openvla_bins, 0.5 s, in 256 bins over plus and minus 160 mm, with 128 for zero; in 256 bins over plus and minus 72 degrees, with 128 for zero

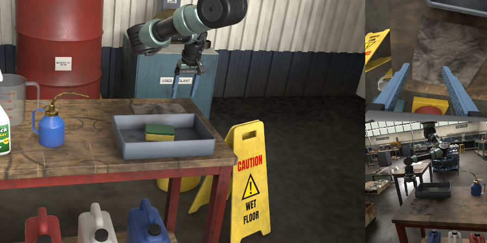R 2 -101 1749, -18 80 57, -92 6 -38, 63. Camera 731, 12 -90 -42

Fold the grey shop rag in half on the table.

132 125 139 128 135 133 201
